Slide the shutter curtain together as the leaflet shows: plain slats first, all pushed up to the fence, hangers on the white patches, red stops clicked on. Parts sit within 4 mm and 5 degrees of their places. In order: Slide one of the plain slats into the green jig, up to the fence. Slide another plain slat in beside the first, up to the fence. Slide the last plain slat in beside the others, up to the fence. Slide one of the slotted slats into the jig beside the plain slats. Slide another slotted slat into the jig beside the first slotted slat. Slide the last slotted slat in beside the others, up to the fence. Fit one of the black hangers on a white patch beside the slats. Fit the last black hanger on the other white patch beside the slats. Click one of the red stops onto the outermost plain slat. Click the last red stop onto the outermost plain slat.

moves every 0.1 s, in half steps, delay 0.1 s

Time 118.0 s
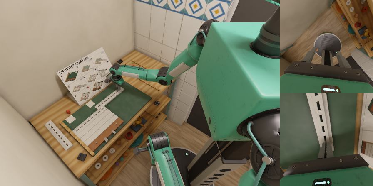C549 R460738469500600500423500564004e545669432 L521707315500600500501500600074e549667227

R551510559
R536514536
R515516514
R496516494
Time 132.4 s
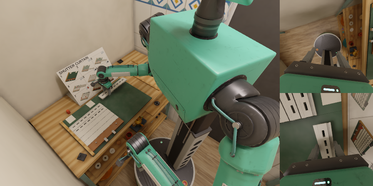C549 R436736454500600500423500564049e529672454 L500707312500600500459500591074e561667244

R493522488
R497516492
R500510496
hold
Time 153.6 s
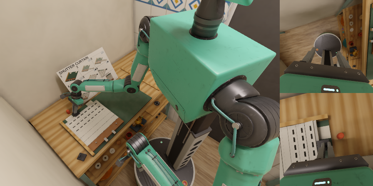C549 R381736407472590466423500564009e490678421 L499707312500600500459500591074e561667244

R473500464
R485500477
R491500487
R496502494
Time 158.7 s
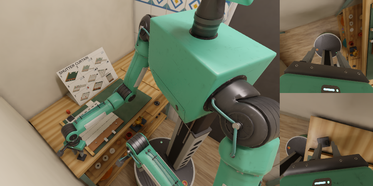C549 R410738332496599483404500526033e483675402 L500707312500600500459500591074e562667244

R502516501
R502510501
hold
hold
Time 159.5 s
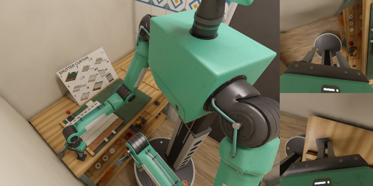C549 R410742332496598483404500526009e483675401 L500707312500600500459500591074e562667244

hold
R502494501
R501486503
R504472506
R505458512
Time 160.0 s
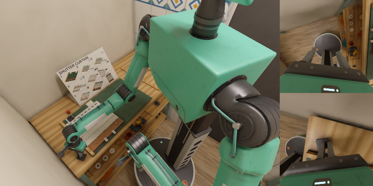C549 R410740332496599483404500526009e483675401 L500707312500600500459500591074e562667244

R508450529500502500500e505506531
R509450549500506500500
R509460572500508500500
R510470592500508500500
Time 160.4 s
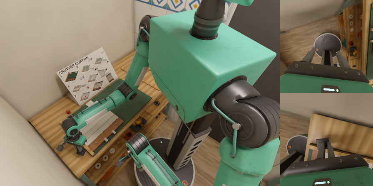C549 R411730338495598483404500528009e485676408 L500707312500600500459500591074e561667244

R508480605501510498500
R508484609501512498500e526500578
R509486612500512500500
R509490612500510500500
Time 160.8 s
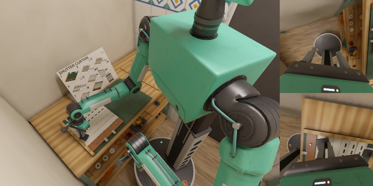C549 R412724360494599484407500536009e491678423 L500707312500600500459500591074e561667244

R508494614500512500500
R509496612500512500500e532490570
R510500610500512500500e531486569
R508502614502512501500e532484565
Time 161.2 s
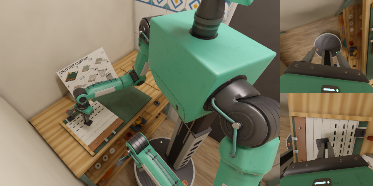C549 R414722385492598484410500544009e499676439 L500707312500600500459500591074e561667244

R509502612502510501500e533482559
R509504612500510500500e532480556
R509508612500512500500e532480552
R510514610500512500500e531480546
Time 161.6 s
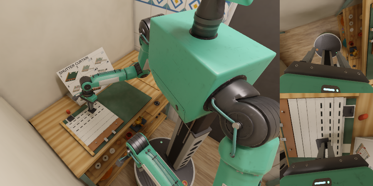C549 R416723410491598485414500551009e507672453 L499707312500600500459500591074e561667244

R510516610500512500500e530478544
R508518609500512500500
R507520602502510501500
R507524595502510501500
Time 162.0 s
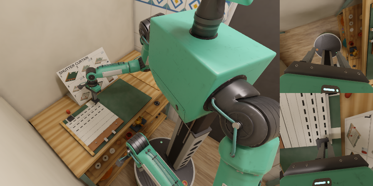C549 R417726434490598485419500559009e513668463 L499707312500600500459500591074e561667244

R503532571502508501500
R500538545501506498500
R496538521
R495534502
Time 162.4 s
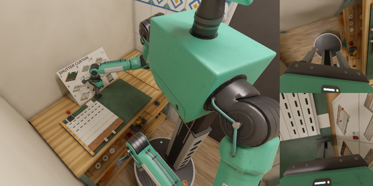C549 R418732450489599486423500564009e515666466 L500707312500600500459500591074e561667244

R496524494
R498514495
hold
hold
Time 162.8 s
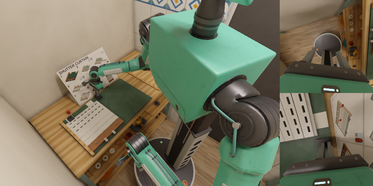C549 R416738450490599487423500564009e513667464 L499707312500600500459500591074e561667244

hold
R503502499499500502500
R505506498
R506508496
R504508497
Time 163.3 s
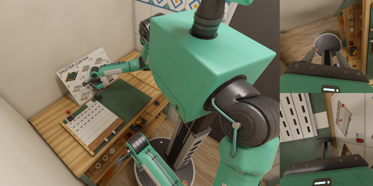C549 R417738450489598487423500564009e514667463 L499707312500600500459500591074e561667244

R498506495
R494504490
R492504489
R494504490
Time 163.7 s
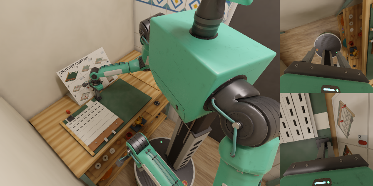C549 R416739449489598487423500564009e513668462 L500707312500600500459500591074e561667244

R494504490
R494502490
R495502488
R495502488
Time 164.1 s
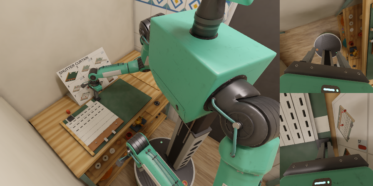C549 R414740447489598487423500564009e511668461 L500707312500600500459500591074e561667244

R495502491
hold
hold
R500502500
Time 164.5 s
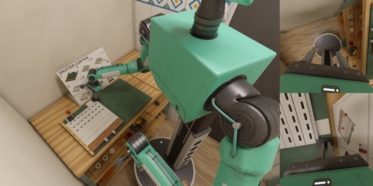C549 R413739445489598487423500564009e510669460 L500707312500600500459500591074e561667244

hold
R499502497
R497502496
R494500490
R485500481
R478500476
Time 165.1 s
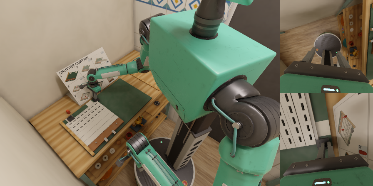C549 R412739444489598486423500564009e509669460 L500707312500600500459500591074e561667244

R476500472
R477500471
R478502473
R484502479
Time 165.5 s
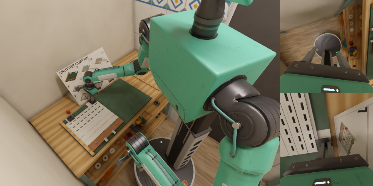C549 R407739438489598486423500564009e504670456 L499707312500600500459500591074e561667244

R488502483
R494504490
R496504494
hold
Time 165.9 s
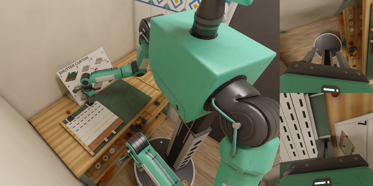C549 R403740434489598487423500564009e501671453 L500707312500600500459500591074e561667244

hold
hold
R503504499500498500521
hold
hold
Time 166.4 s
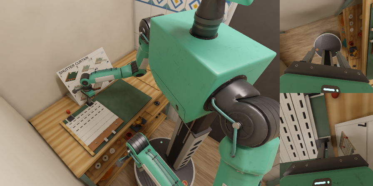C549 R403740434489598487423500564012e500671453 L500707312500600500459500591074e561667244

hold
R504498502
R504492502
R502482501
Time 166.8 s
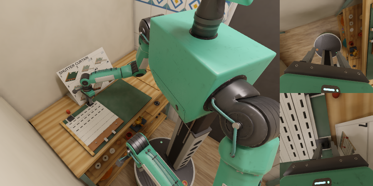C549 R403739434489598487423500563030e500671453 L499707312500600500459500591074e561667244

R502468501
R507454508
R516450521
R530456539501500498500
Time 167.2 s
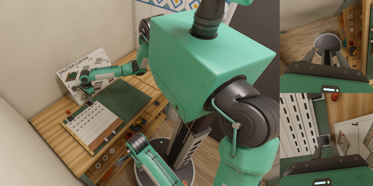C549 R404731435489598487423500563030e502670455 L499707312500600500459500591074e561667244

R544468560503500499500
R557478573503500499500e553478551
R566484584504500497500e559472552
R568488587504500497500e562472546
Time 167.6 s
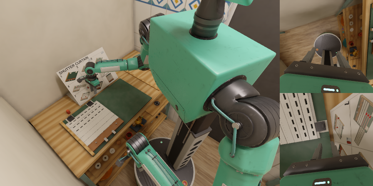C549 R414724449490599489423499563030e511667464 L499707312500600500459500591074e561667244

R570492588502500496500e562470542
R569494590502500496503
R569496590504500497500
R572500589504500497504
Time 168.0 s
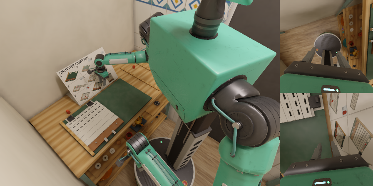C549 R429722469492599490423500563033e524660473 L499707312500600500459500591074e561667244

R571502591504500497500
R567504589504500497505e548468524
R570506588504500497500e547466523
R572508589504500496504e545468518
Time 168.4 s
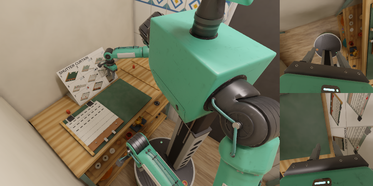C549 R444723489494600493423500563042e537654479 L500707312500600500459500591074e561667244

R568508587e538472514
R568510587504500497500
R569512590
R570516588504500497500
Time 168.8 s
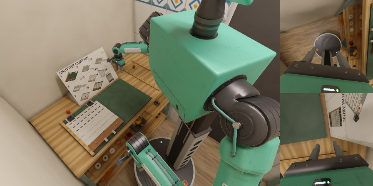C549 R459724509496600495423500563046e546647482 L500707312500600500459500591074e561667244

R568518587504500497500
R568520587504500496503
R568520587
R564520583505500498500e503484513
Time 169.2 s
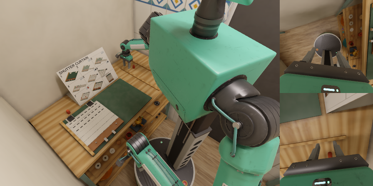C549 R474728529498600497423501563049e550643484 L500707312500600500459500591074e561667244

R556516572e500484513
R547514559504500497500
R531510537
R516506521
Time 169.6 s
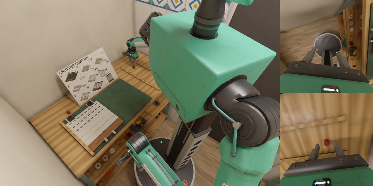C549 R486732544500600499423500563049e549640487 L500707312500600500459500591074e561667244

hold
R502500501
R501500498
hold
hold
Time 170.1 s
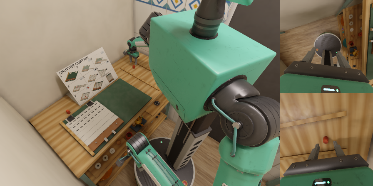C549 R487732546500600500423500563049e549640487 L500707312500600500459500591074e561667244

hold
R502502496
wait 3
R500506500
R501512498
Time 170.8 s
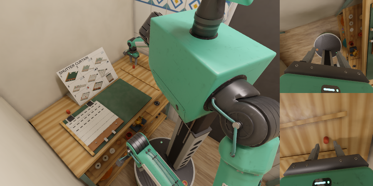C549 R487732545500600500423500563049e549640487 L500707312500600500459500591074e561667244

R501522498500502500500
R503530499
R503532499
R501532498
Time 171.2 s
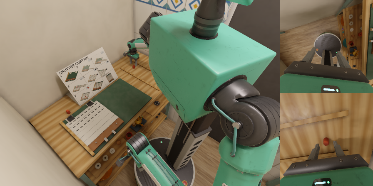C549 R487737545500600500423500564049e547642486 L500707312500600500459500591074e561667244

R501526498
R501518498
R503512499
R501508498
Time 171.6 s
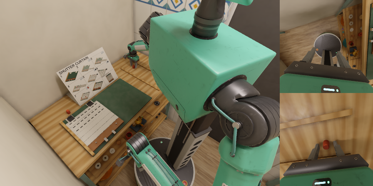C549 R487742545500600500423500564049e544645485 L500707312500600500459500591074e561667244

hold
hold
hold
R502500501502502501460
R502500501502502501460
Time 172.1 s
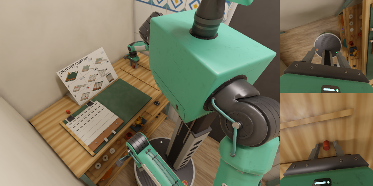C549 R487743545500600500423500564049e543645485 L500707312500600500459500591074e561667244

R501502498500500500460
R501502498500498500474
hold
hold
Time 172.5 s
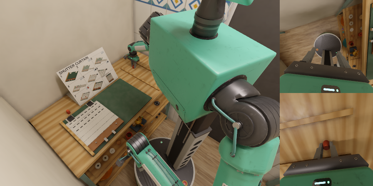C549 R487743545500600500423499564023e544645485 L500707312500600500459500591074e561667244

R501498498
R501492498
R501478498
R503460499
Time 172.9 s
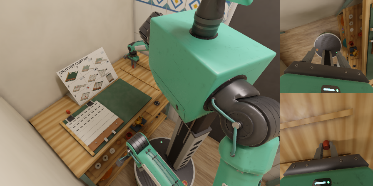C549 R487741545500600500423499564023e544645485 L500707312500600500459500591074e561667244

R502446492
R498442477500502500500
R494448454
R491460428
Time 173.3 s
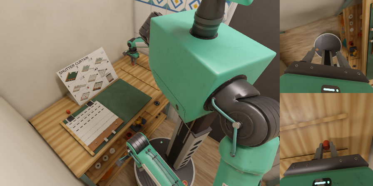C549 R487730542500600501424499565023e551640486 L500707312500600500459500591074e561667244

R488474407e546494480
R486482393
R484488387
R484490387
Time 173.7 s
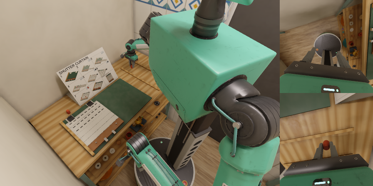C549 R484724521500600501424499565023e562639481 L500707312500600500459500591074e561667244

R484490387
R484492385e517514475
R483494386
R484496387
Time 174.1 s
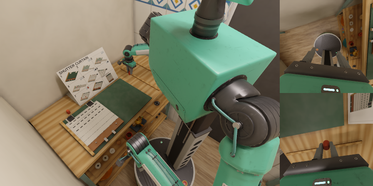C549 R480721496500600501424499565023e567642475 L500707312500600500459500591074e561667244

R484500387
R484500385
R484502385e492530471
R484502387
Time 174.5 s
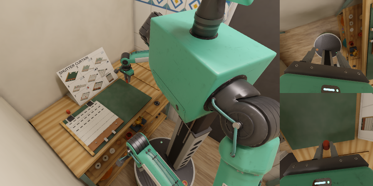C549 R477721470500600501424499565023e568649467 L500707312500600500459500591074e561667244

R483504386
R484504385
R484508387e477540457
R484510389e475540456
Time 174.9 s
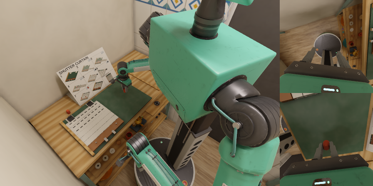C549 R473721445500600501424499565023e565657459 L500707312500600500459500591074e561667244

R486512388e472542448
R486514388e472542444
R484516389e469540440
R485516390e468538437
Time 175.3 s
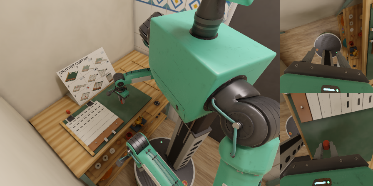C549 R469724420500600501424499565023e560666447 L500707312500600500459500591074e561667244

R484518396e468532439
R484520405e469528442
R486522424
R490524448e485516454
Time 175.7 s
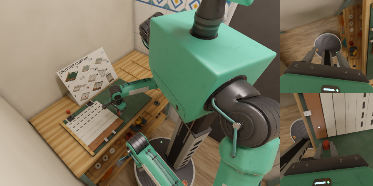C549 R466728398500600501424500565023e553673434 L500707312500600500459500591074e561667244

R494520472e496508458
R496514489e504504464
R499508497e504502478
Re503500490
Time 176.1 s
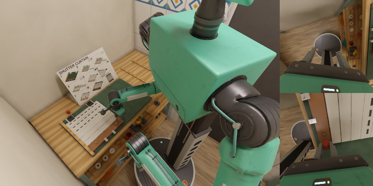C549 R464731392500600500424500565023e551676425 L500707312500600500459500591074e561667244

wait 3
R502502501
hold
R503502504
hold
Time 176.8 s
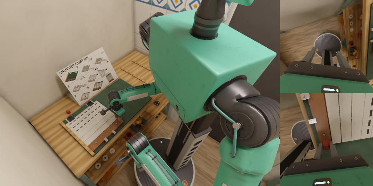C549 R464732392500600500424500565023e552676424 L500707312500600500459500591074e561667244

hold
hold
R492502489500498500500
R485504477
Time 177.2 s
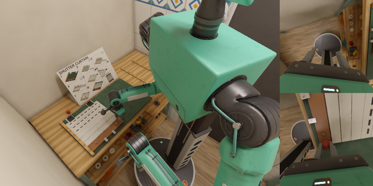C549 R465732393500600500424500565023e552676424 L500707312500600500459500591074e561667244

R482506473
R484508474
R492510485
R498510495
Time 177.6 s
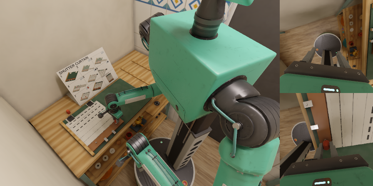C549 R461733387500600500423500564023e548678420 L500707312500600500459500591074e561667244

R502512501
R501512503
R501512503
R500510500
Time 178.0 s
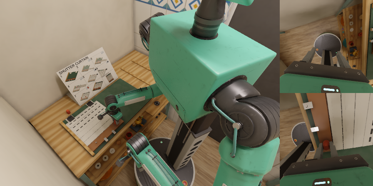C549 R460735387500600500423500564023e547678419 L500707312500600500459500591074e561667244

R502508501
hold
hold
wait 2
R501508503
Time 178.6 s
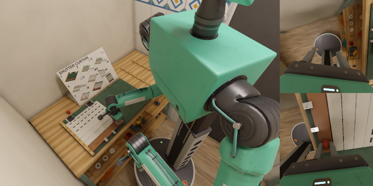C549 R460736386500600500423500564023e547678419 L500707312500600500459500591074e561667244

hold
hold
R501502503
R501504503
R501508503
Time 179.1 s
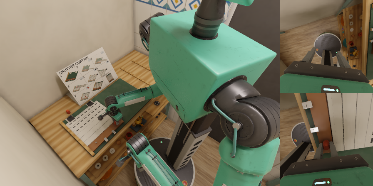C549 R460737386500600500423500564023e547678419 L500707312500600500459500591074e561667244

R502508501
R502506501
R501508503
R502510501
